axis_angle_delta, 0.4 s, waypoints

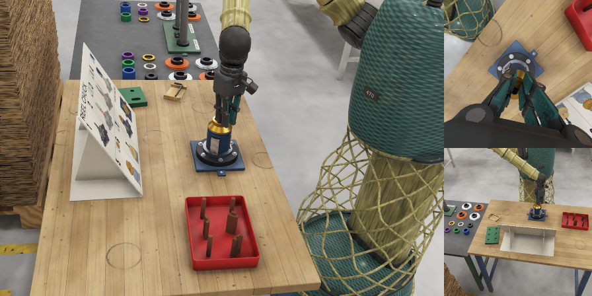R 642 -122 157, 0 0 -100, 99 16 0, 15. Camera 1305 868 906, -45 -67 -58, -86 50 10

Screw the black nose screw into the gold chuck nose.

position: 0.0 -2.9 -0.1; rotation: 0.99 -0.13 -0.03 0.6; gripper: 1.4
